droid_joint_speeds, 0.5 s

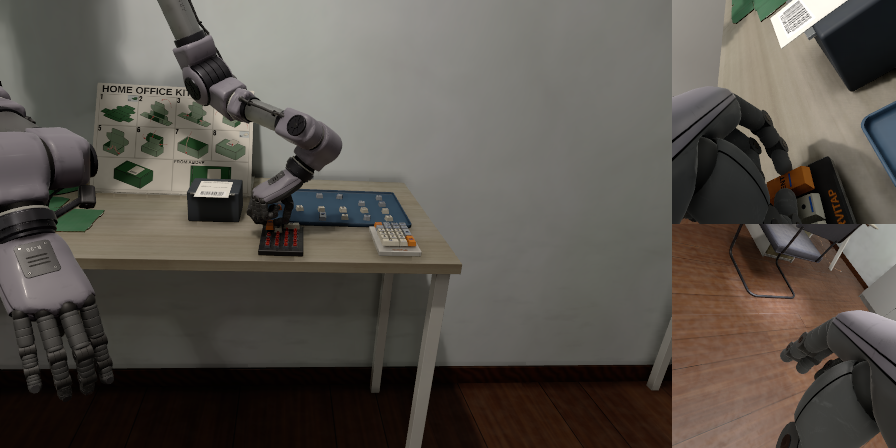R joints 22 -13 63 -16 -49 8, 611 -158 93, 0 0 -100, 100 0 0, 96, tips 15 -12 123, 26 105 124, 5 106 125, -16 106 122, -40 102 103. L joints 4 20 79 51 -105 -123, 321 346 25, 0 0 -100, 52 85 0, 3, tips 15 -32 108, 22 -58 110, 5 -43 70, -11 -41 62, -27 -38 57. Torso joints 612. Base. Camera 1139 -298 460, -64 67 -38, 70 71 6

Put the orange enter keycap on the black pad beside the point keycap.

[0.00, 0.00, 0.00, 0.00, 0.00, 0.00, 0.00, 0.000, 0.000, 0.000, 0.000, 0.000, 0.000, 0.000, 0.000, 0.000, 0.000, 0.000, 0.000, 0.000, 0.000, 0.000, 0.00, 0.00, -0.01, 0.00, 0.01, -0.01, 0.93, -0.002, 0.007, 0.002, 0.000, -0.005, 0.002, 0.000, 0.000, 0.000, 0.000, 0.000, 0.000, 0.000, 0.000, 0.000, 0.000, 0.000, 0.000, 0.000]
